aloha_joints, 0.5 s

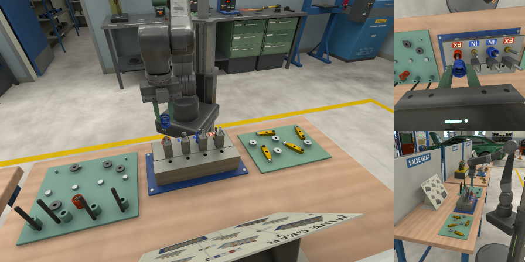R joints -30 10 97 0 73 -10, 403 123 204, 0 0 -100, -65 76 0, 29. Torso joints 425. Base. Camera 819 437 561, -70 -34 -63, -43 90 -1
[-0.525, 0.177, 1.685, -0.002, 1.276, -0.177, 0.26, 0.425, 0.000, 0.000, 0.000]

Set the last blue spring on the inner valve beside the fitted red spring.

[-0.682, 0.179, 1.787, 0.001, 1.175, -0.017, 0.23, 0.425, 0.000, 0.000, 0.000]
